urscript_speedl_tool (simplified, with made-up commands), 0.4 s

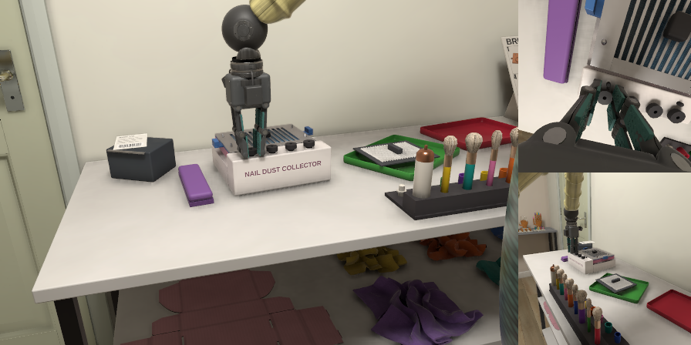R -30 282 872, 0 100 0, 96 0 29, 22. Base. Camera 387, -2 37 93, 100 4 0

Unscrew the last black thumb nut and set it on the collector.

speedl(in_tool([-0.001, 0.000, 0.003, 0.00, 0.00, 0.01]), a=5)
rq_move(171)
set_base([0.000, 0.000, 0.000])
